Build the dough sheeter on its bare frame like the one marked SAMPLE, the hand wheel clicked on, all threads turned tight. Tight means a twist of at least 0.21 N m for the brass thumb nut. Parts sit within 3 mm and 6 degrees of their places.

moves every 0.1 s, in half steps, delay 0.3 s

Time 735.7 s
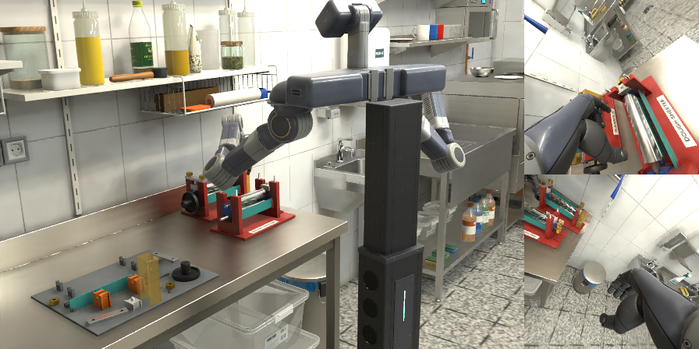C516 R628608773500600500445500583040t515520625i521574625m504575626r488574622l472576609e657622716 L476642764481598503455494411049t515496625i515406626m506457575r490460566l478461560e464616670

L420510419501484498500t500489500i500513500
L422516420502482501500t500491500i500512500
L423520421502480501500t500498500i500506500e511522433
L425522422502480501500t501486497i501515497m500500498r500500498l501500498e514520436
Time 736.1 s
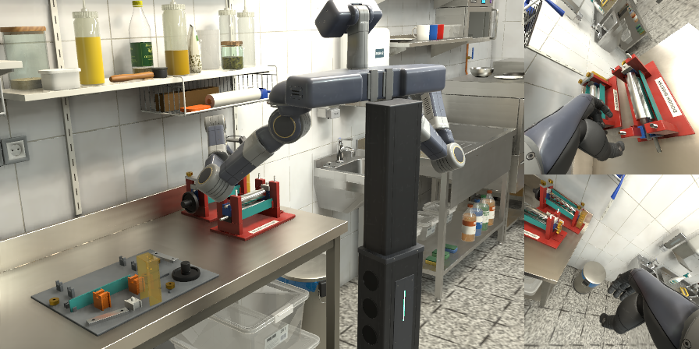C516 R628608773500600500445500583040t515520625i521574625m504575626r488574622l472576609e657622716 L458641747481598502466495406029t515483625i515420625m506457575r490460566l478461560e460620655

L423526421502480501500t500497500i499504500m500500499r499500500l501500500e519520444
L425530422500480500500t501488497i501513497m500500499r500500499l500500499e522520450
L425532422500480500500t499504501i499497501m500500501r500500501l500500501e523518456
L427536423502480501500t500503501e524518459
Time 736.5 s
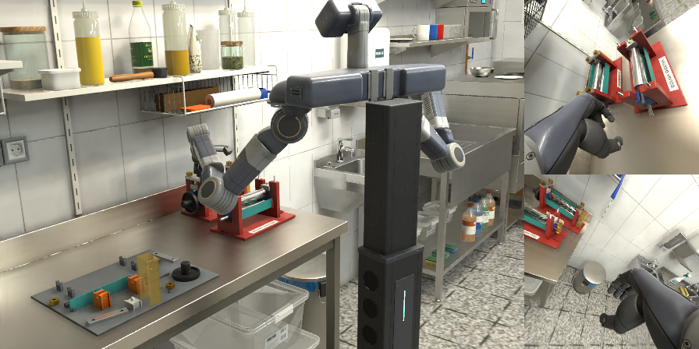C516 R628608773500600500445500583040t515520625i521574625m504575626r488574622l472576609e657622716 L441645730480598501480497402012t515473624i516434624m506457574r490460565l479461559e463626640

L426538425502480501500
L428540426502480501500
L429544427502482501500
L431550428502484501500
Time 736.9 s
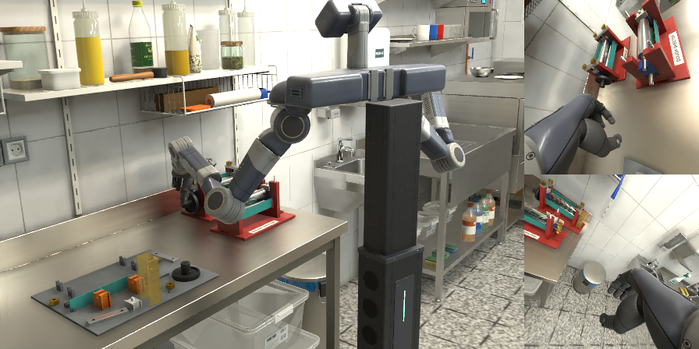C516 R628608773500600500445500583040t515520625i521574625m504575626r488574622l472576609e657622716 L425653714480598499495498400012t515473624i515434625m507457574r490460566l479461560e468630629

L433552429502484501500
L437558433502486501500e507500483
L444566442501490503500
L457566454501492503500
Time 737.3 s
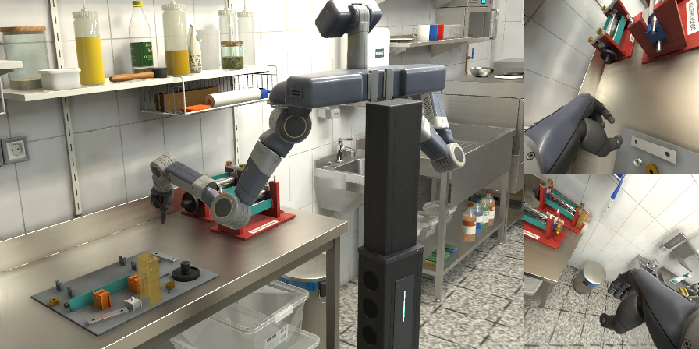C516 R628608773500600500445500583040t515520625i521574625m504575626r488574622l472576609e657622716 L409663698480598498508499400014t515474625i515433625m507457574r490460566l479461560e473633624

L478560474
L493544489
L499520497
hold
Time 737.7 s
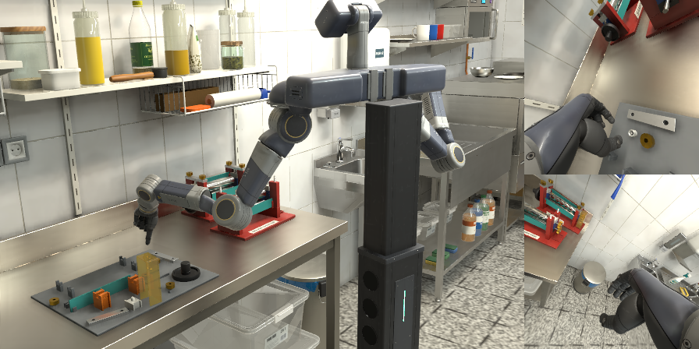C516 R628608773500600500445500583040t515520625i521574625m504575626r488574622l472576609e657622716 L398678687480598497516500401014t515474625i515433625m507457574r490460566l479461560e474633622

hold
hold
hold
hold
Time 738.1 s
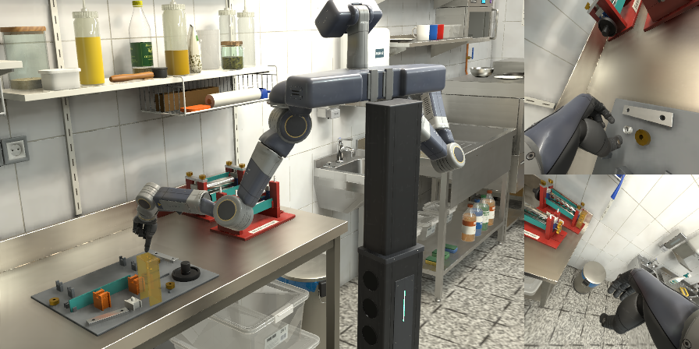C516 R628608773500600500445500583040t515520625i521574625m504575626r488574622l472576609e657622716 L397682686479598497516500401014t515474625i515433625m507457574r490460566l479461560e475634623

hold
L503498499
hold
L501500498
hold
L501500498
L502512501
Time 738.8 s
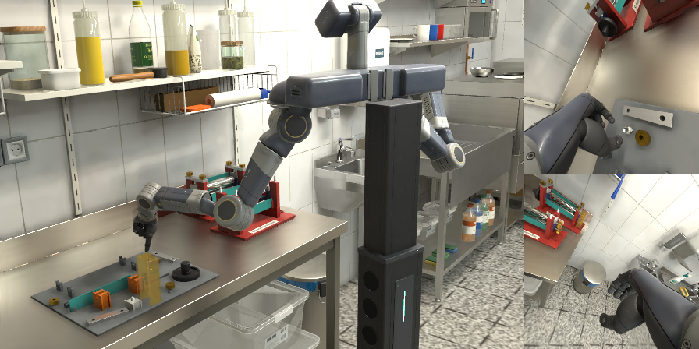C516 R628608773500600500445500583040t515520625i521574625m504575626r488574622l472576609e657622716 L397682687479598497516500401014t515474625i515433625m507457574r490460566l479461560e475634623

L501526503498500499500
L502536501
L501536498
L501530498
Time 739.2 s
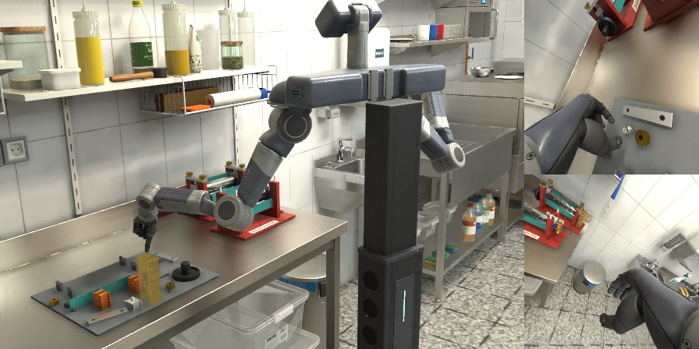C516 R628608773500600500445500583040t515520625i521574625m504575626r488574622l472576609e657622716 L397683687479598497516500401014t515474625i515433625m507457574r490460566l479461560e475634623

L501522498
L503514499
hold
hold
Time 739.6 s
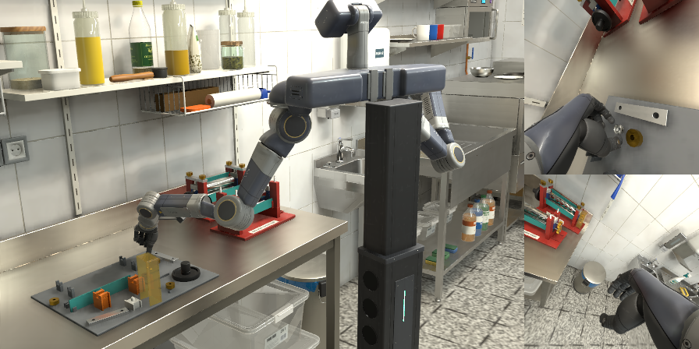C516 R628608773500600500445500583040t515520625i521574625m504575626r488574622l472576609e657622716 L397690687480598496516499401014t515474625i515433625m507457574r490460566l479461560e475635625

L501498498
Lt500496500i500501501
Lt500493500i500504501
hold
Lt500495500i501507500
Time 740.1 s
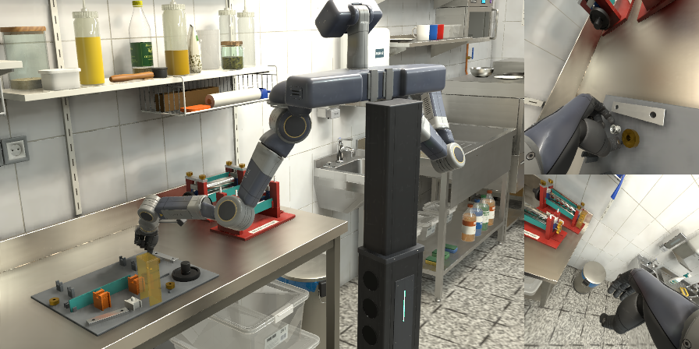C516 R628608773500600500445500583040t515520625i521574625m504575626r488574622l472576609e657622716 L397692687480598496516499401014t515474625i515433625m507457574r490460566l479461560e475635625

Lt500495500i501508500
Lt500499499i501505499
Lt500494498i501507497m500500499r500500499l500500499
Lt501488496i502512495m500500497r500500497l500500497
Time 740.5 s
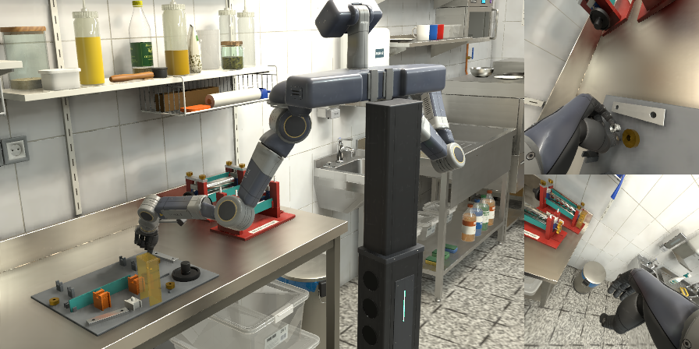C516 R628608773500600500445500583040t515520625i521574625m504575626r488574622l472576609e657622716 L397692687480598496516499401005t515468625i515437626m507457574r490460566l479461560e475635625

L501498498t501483495i502514495l501500497
L501476498m500500497r500500497
L503448502m500500497r500500497l501499498
L517426515500502500500t502486495m500500497l501499498e496494486
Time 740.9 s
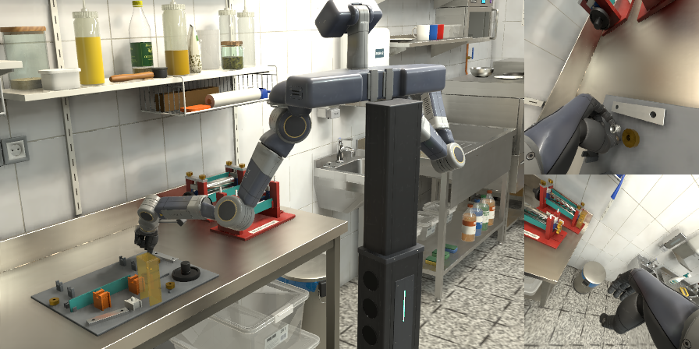C516 R628608773500600500445500583040t515520625i521574625m504575626r488574622l472576609e657622716 L397692687480598496516499401004t515467624i516440625m507456572r490460564l478461558e475635625

L535418532500506500500m500500497r500500497l500500498e497494489
L551422548500510500500m500500497r500500497l500500498e498498499
L559432558500514500500e496500507
L567440564500516500500m500500497r500499497l500499498e494498510
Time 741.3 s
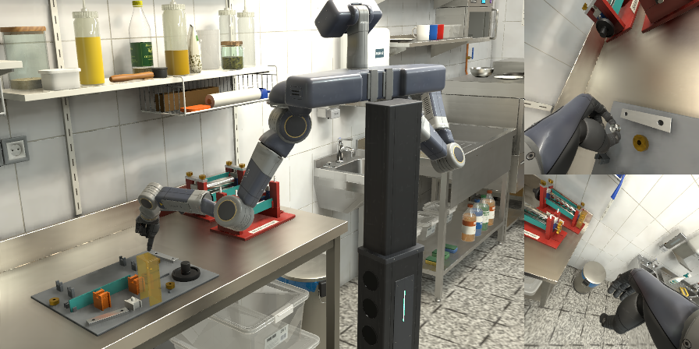C516 R628608773500600500445500583040t515520625i521574625m504575626r488574622l472576609e657622716 L400680689480598496515499401003t515466624i515439626m507456569r490460561l479460555e475634623

L568444565500516500500
L568448565501518498500m500500497l500499498
L570452566501518498500
L571454569500518500500m500499498r499499499l500499499
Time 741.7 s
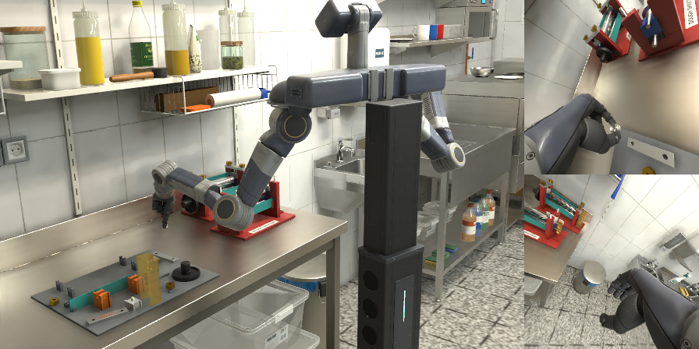C516 R628608773500600500445500583040t515520625i521574625m504575626r488574622l472576609e657622716 L413666702479598498504499400003t515466624i515439626m507456566r490459558l479460553e474634624

L573458570500520500500
L573460570501520498500e472482532
L573462570503520499500r500498499
L573464570503522499500
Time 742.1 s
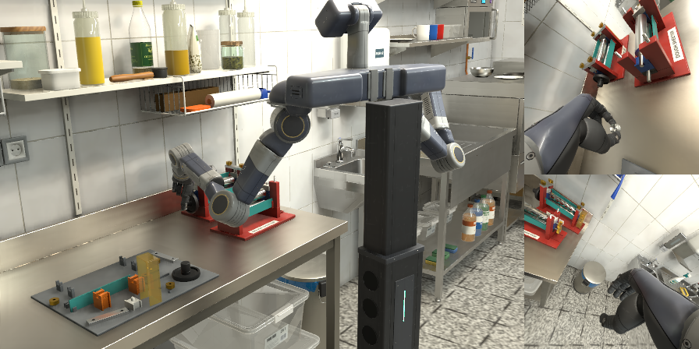C516 R628608773500600500445500583040t515520625i521574625m504575626r488574622l472576609e657622716 L428656718479598501490499400004t515466624i515439626m507455563r490459556l478458551e471633629

L574464571500522500500
L574466571500520500500
L576470572501520498500
L574472571501520498500e482470563
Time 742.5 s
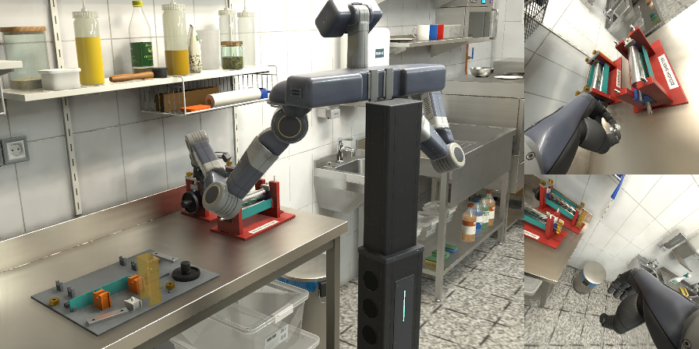C516 R628608773500600500445500583040t515520625i521574625m504575626r488574622l472576609e657622716 L444648733480598505475500403004t515466624i515439626m507455563r490457556l478458551e466629638

L574472571502520501500e485466565
L576474572502520501500e494468570
L576478572503520499500e502468575
L575480574501518498500
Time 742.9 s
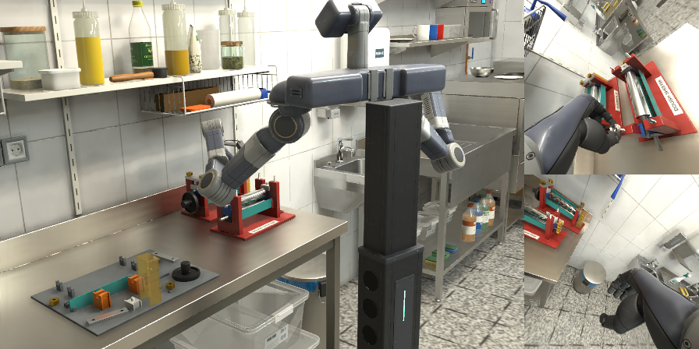C516 R628608773500600500445500583040t515520625i521574625m504575626r488574622l472576609e657622716 L461641750481598508460499408004t515466624i515439626m507455563r490457556l478458551e462623651

L575484574500516500500
L576488572502514501500
L576492572503514499500
L576504572503514499500
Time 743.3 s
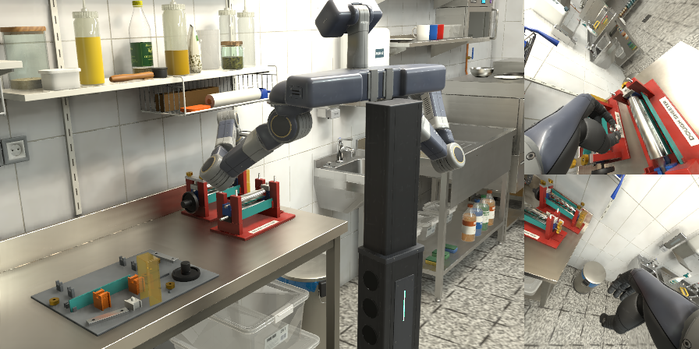C516 R628608773500600500445500583040t515520625i521574625m504575626r488574622l472576609e657622716 L478637766482598510447499415004t515466624i515439626m507455563r490457556l478458551e462616667

L573520570502510501500e543476565
L554546550502506501500e538492543
L529572526
L509576508
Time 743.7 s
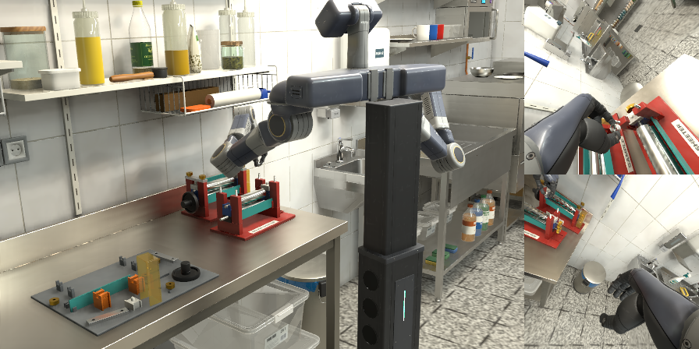C516 R628608773500600500445500583040t515520625i521574625m504575626r488574622l472576609e657622716 L495637783484598512439500421004t515466624i515439626m507455563r490457556l478458551e469610684

L499558497
L496532495
L498512496
hold
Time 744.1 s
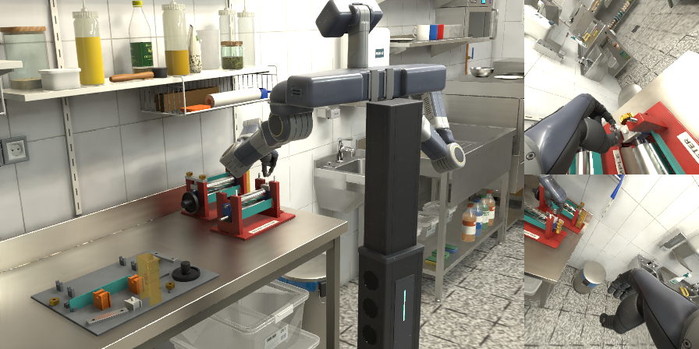C516 R628608773500600500445500583040t515520625i521574625m504575626r488574622l472576609e657622716 L501651789483598513438500422004t515466624i515439626m507455563r490457556l478458551e476611689

L502498497
hold
L498502496498500499500
L498506496
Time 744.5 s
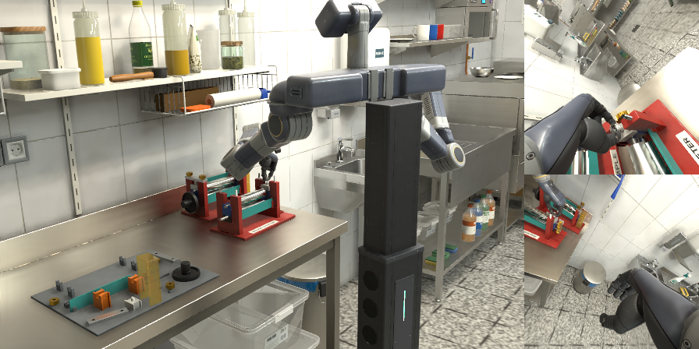C516 R628608773500600500445500583040t515520625i521574625m504575626r488574622l472576609e657622716 L501654789483598513438500422004t515466624i515439626m507455563r490457556l478458551e477613688

L499506497499500497500
L499508497
L499508497
L500508496
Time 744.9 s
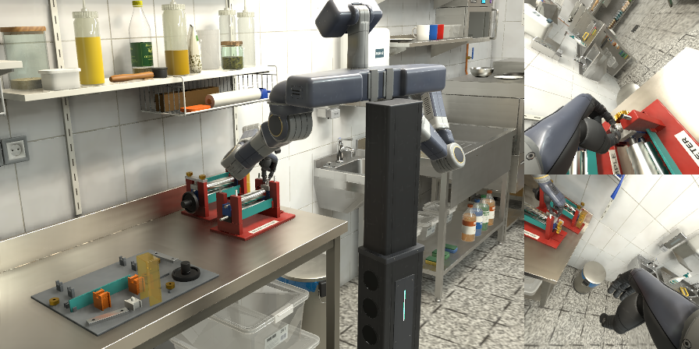C516 R628608773500600500445500583040t515520625i521574625m504575626r488574622l472576609e657622716 L501655789484598512438499422004t515466624i515439626m507455563r490457556l478458551e477613688

L500506496
hold
hold
hold
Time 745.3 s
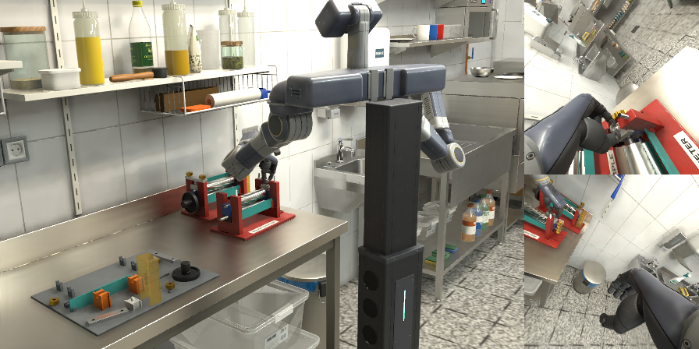C516 R628608773500600500445500583040t515520625i521574625m504575626r488574622l472576609e657622716 L501657789485598512438500422004t515466624i515439626m507455563r490457556l478458551e478614688

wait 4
Lt501492498i501509498
Lt500499500i500502500
Lt500501500i500499500
Lt500502500i500498500
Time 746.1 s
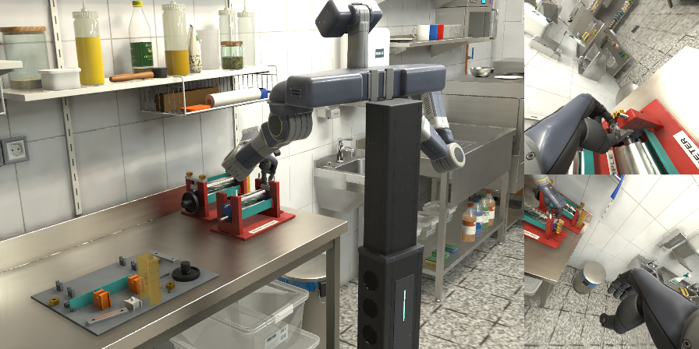C516 R628608773500600500445500583040t515520625i521574625m504575626r488574622l472576609e657622716 L501657789485598512438500422004t515466624i515439626m507455563r490457556l478458551e478614688

L498498496t500503499i500497499
Lt500506499i499494499m500500502r500501501l500501501
Lt500505500i500495499r500501502l500500503
Lm500501507r500502506l500501504
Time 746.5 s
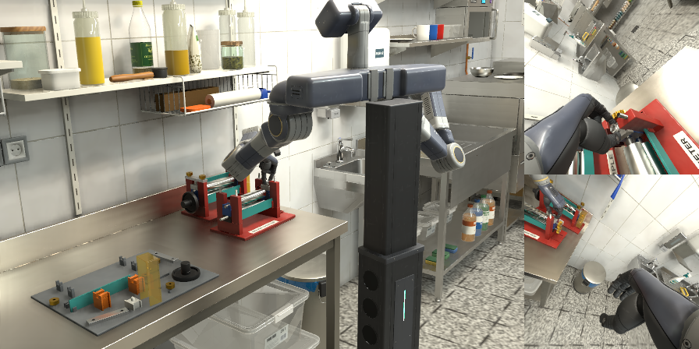C516 R628608773500600500445500583040t515520625i521574625m504575626r488574622l472576609e657622716 L501657789485598512438500422007t515468624i515438626m507455563r490457556l478458551e478614688

Li500499500m500501504r500501504l501503504
Lm499501508r500502506l501502505
Lr500501505
hold
